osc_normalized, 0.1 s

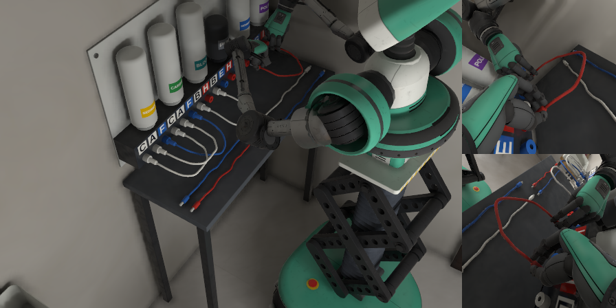R 581 -225 136, 17 -9 -98, -20 97 -12, 6, tips 15 35 124, 24 55 126, 6 56 126, -10 43 56, -22 41 51. L 558 -91 136, 16 -19 -97, -12 97 -21, 6, tips 15 -36 125, 25 -57 126, 6 -58 126, -10 -42 56, -22 -42 51. Base. Camera -392 1025 1241, 48 -49 -73, -73 -68 -3

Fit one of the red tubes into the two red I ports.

[0.010, 0.003, -0.005, 0.001, 0.000, 0.014, 1.00, 0.000, 0.000, 0.000, 0.000, 0.000, 0.000, 0.000, 0.000, 0.000, 0.000, 0.000, 0.000, 0.000, 0.000, 0.000, 0.014, 0.007, -0.004, 0.008, -0.013, 0.007, 1.00, 0.000, 0.000, 0.000, 0.000, 0.000, 0.000, 0.000, 0.000, 0.000, 0.000, 0.000, 0.000, 0.000, 0.000, 0.000, 0.000, 0.000, 0.000]
